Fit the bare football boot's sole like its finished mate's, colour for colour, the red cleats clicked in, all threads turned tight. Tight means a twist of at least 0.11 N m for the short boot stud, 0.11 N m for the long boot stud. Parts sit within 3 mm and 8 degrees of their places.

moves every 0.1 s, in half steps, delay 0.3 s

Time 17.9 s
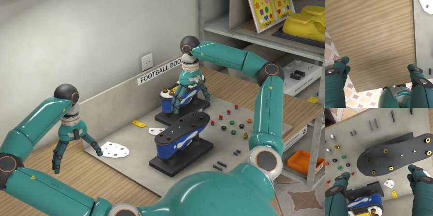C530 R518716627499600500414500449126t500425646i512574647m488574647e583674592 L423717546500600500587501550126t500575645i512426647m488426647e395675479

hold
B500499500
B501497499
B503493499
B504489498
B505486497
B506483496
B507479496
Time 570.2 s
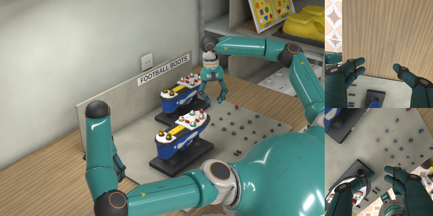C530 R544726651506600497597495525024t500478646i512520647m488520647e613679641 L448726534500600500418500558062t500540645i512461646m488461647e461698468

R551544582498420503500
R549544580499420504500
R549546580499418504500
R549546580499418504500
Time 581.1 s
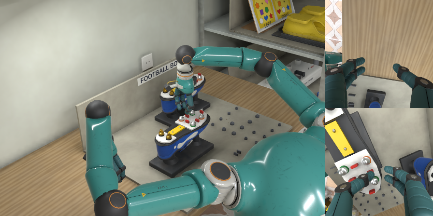C530 R512725632496600509455490589021t500482644i512520647m488520647e588681631 L448726534500600500418500558062t500540645i512461646m488461647e461698468

R497536508t500492505
R497538508t500490505
Rt500489505
Rt500488506
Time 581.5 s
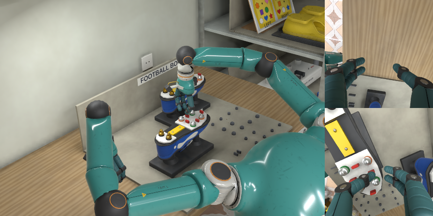C530 R512726632495600508455491589019t500484643i512520647m488520647e588681631 L448726534500600500418500558062t500540645i512461646m488461647e461698468

Rt500487506
Rt500486507
Rt500480506i500504500m500504500
R495532506t500469505i500512500m500512500
R495524506t500456502i500520500m500520500
R498514503t500445497i500525500m500525500
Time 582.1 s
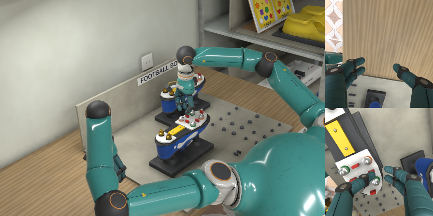C530 R512725632495600508455491589019t500484644i512520647m488520647e588681631 L448726534500600500418500558062t500540645i512461646m488461647e461698468

R500504497t500434491i500527500m500527500
R502498494t500445488i500527499m500528499
R501478498t500488500i500523500m500524500
R502472491t500493500i500518499m500518499
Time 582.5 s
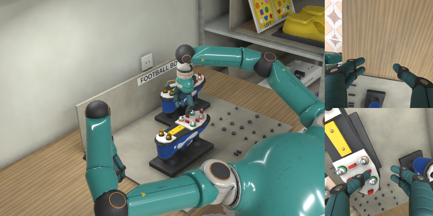C530 R511725633496600508455491589059t500462646i512538647m488538647e587681631 L448726534500600500418500558062t500540645i512461646m488461647e461698468

R503468490t500493498
R516472502t500501501
R534474511497502500500t500504503
R558476516496500499500t500505503e554482521
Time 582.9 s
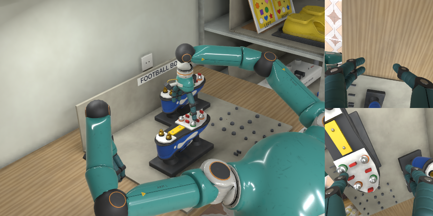C530 R511723633496599509455490589126t500421643i512570647m488570647e587680630 L448726535500600500418500558062t500540645i512461646m488461647e461698468

R577476521497500498500
R590478524497500498500
R596482523494500498500t500501500
R597486524
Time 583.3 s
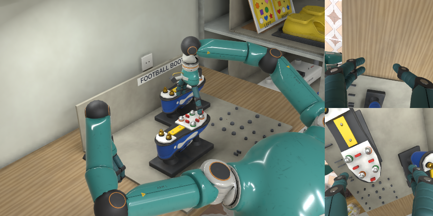C530 R521716635496600508455492589126t500423645i512574646m488574647e598676634 L448726534501600500418500558062t500540645i512461646m488461647e461698468

R597486524495500496500
R597488524495500496500e586500513
R595492524495500496500e585502507
R589496522e578506504
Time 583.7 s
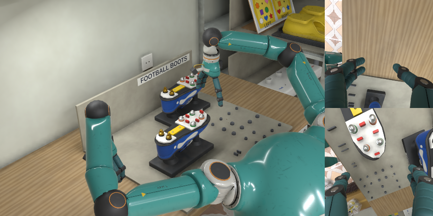C530 R542712640497600505455494589126t500425645i512574646m488574647e617676640 L448726534501600500418500558062t500540645i512461646m488461647e461698468

R578500519497500498500e569510502
R563504516497500498500
R547508514497500498500
R530512507
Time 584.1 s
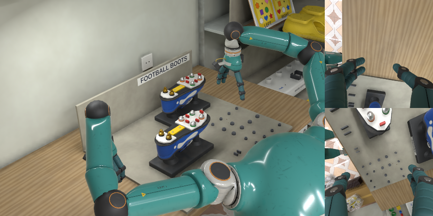C530 R560711645499600502455497589126t500425645i512574646m488574647e631677641 L448726534501600500418500558062t500540645i512461646m488461647e461698468

R515514504
R506508502
hold
hold
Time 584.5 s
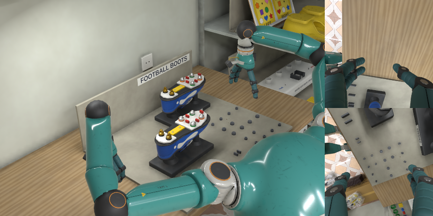C530 R571713647500600500455500589126t500425645i512574646m488574647e642679641 L448726534500600500418500558062t500540645i512461646m488461647e461698468

hold
hold
hold
hold
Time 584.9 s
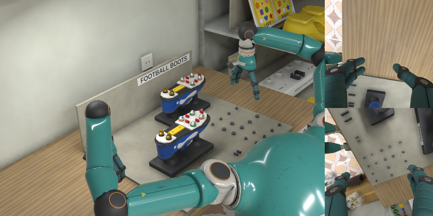C530 R571713648500600500455500589126t500425645i512574646m488574647e642680641 L448726534500600500418500558062t500540645i512461646m488461647e461698468

hold
hold
hold
hold
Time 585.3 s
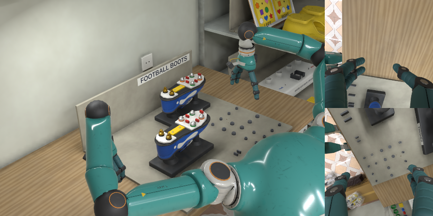C530 R571713648500600500455500589126t500425645i512574646m488574647e642680641 L448726534500600500418500558062t500540645i512461646m488461647e461698468

hold
